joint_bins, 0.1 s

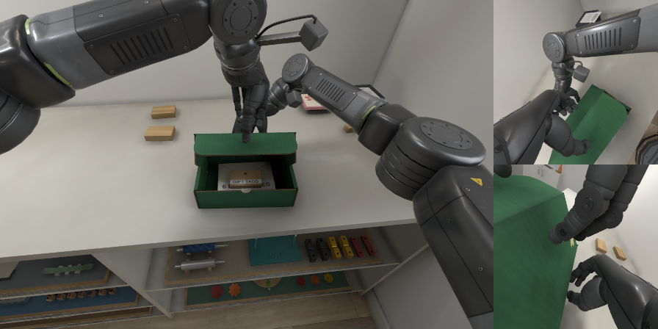R joints 98 9 -86 37 126 -76 -57, 624 -7 883, -16 8 -98, 11 99 6, 14, tips 15 32 125, 24 61 125, 6 61 125, -10 40 66, -21 39 59. L joints 118 16 -85 85 89 -87 53, 521 -12 1015, -23 7 -97, -93 29 24, 64, tips 15 -7 124, 21 -86 126, 4 -86 125, -12 -87 122, -28 -89 109. Torso joints 189. Base. Head 0 36. Camera 160 0 1274, 71 0 -71, 0 -100 0

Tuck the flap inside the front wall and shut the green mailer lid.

128 128 128 128 128 128 128 36 128 128 128 128 128 128 128 128 128 128 128 128 128 128 128 126 131 127 137 123 131 134 170 128 128 128 128 128 128 128 128 128 128 128 128 128 128 128 128 128 128 128 128 128
